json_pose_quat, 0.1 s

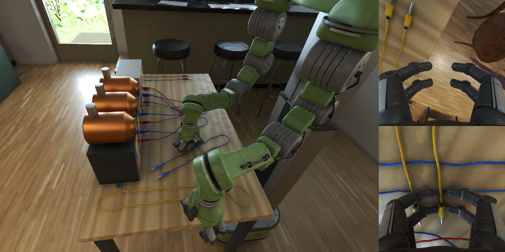R 411 26 0, 3 -3 -100, 86 50 1, 19, tips 18 -19 130, 18 16 130, -18 15 130, -18 -15 130. L 420 401 99, 0 0 -100, -49 87 0, 34, tips 18 25 131, 18 -25 131, -18 -25 130, -18 25 131. Base. Camera 519 620 672, -14 -74 -66, -99 13 6
{"right": {"position": [0.411, 0.026, 0.000], "rotation": [0.019, 0.499, 0.866, -0.006], "gripper": 0.019, "thumb": [0.018, -0.019, 0.130], "index": [0.018, 0.016, 0.130], "middle": [-0.018, 0.015, 0.130], "ring": [-0.018, -0.015, 0.130]}, "left": {"position": [0.420, 0.401, 0.099], "rotation": [0.001, 0.252, -0.968, 0.000], "gripper": 0.034, "thumb": [0.018, 0.025, 0.131], "index": [0.018, -0.025, 0.131], "middle": [-0.018, -0.025, 0.130], "ring": [-0.018, 0.025, 0.131]}, "base": [0.000, 0.000, 0.000]}

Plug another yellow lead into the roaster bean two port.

{"right": {"position": [0.410, 0.026, -0.004], "rotation": [0.018, 0.499, 0.867, -0.007], "gripper": 0.020, "thumb": [0.018, -0.020, 0.130], "index": [0.018, 0.017, 0.130], "middle": [-0.018, 0.010, 0.130], "ring": [-0.018, -0.010, 0.130]}, "left": {"gripper": 0.033, "thumb": [0.018, 0.024, 0.131], "index": [0.018, -0.026, 0.131], "ring": [-0.018, 0.024, 0.131]}}
